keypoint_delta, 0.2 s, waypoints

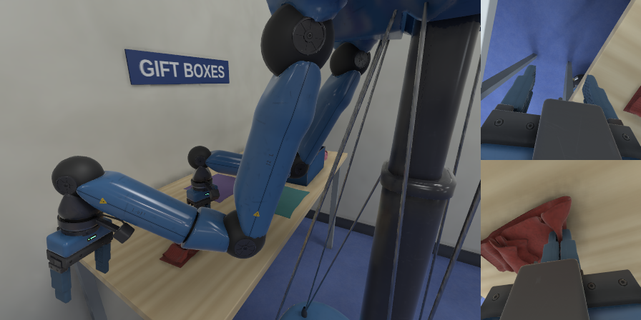R -138 427 661, -2 100 -2, 71 2 71, 7. L -332 358 357, -19 98 -4, 32 10 94, 70. Base. Camera 471, -1 31 95, 100 4 0

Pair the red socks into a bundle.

R505497510506500505500499499 L500500500 B500500500
